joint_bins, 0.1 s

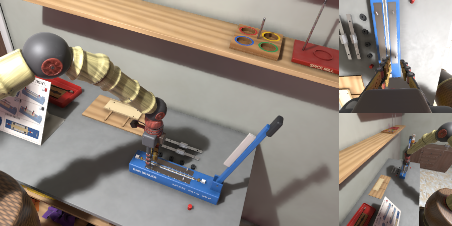R joints 37 29 31 78 0 42 49, 541 -375 121, 0 1 -100, -100 -7 0, 30. Torso joints 258. Base. Camera -146 -684 1081, 69 25 -68, 42 -90 9

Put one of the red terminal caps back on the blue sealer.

135 134 125 121 128 132 121 58 128 128 128 128
